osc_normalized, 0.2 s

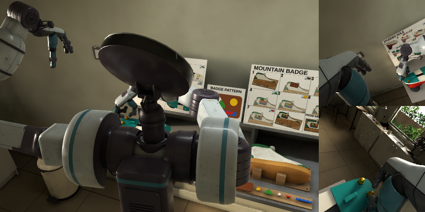R 664 374 217, 1 0 -100, -32 95 -1, 9, tips 24 38 133, 27 80 135, 9 54 93. L 454 521 682, 0 0 -100, -100 0 0, 119, tips 21 14 152, 30 -130 154, 6 -130 154. Base. Camera -634 -244 1216, 79 26 -56, 24 -97 -10

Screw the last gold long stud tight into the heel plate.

[-0.006, 0.001, -0.009, 0.001, 0.005, 0.030, 0.83, 0.000, 0.000, 0.000, 0.000, 0.000, 0.000, 0.000, 0.000, 0.000, 0.000, 0.000, 0.000, 0.000, 0.000, 0.000, -1.00, 0.000, 0.000, 0.000, 0.000, 0.000, 0.000, 0.000, 0.000, 0.000, 0.000, 0.000, 0.000]
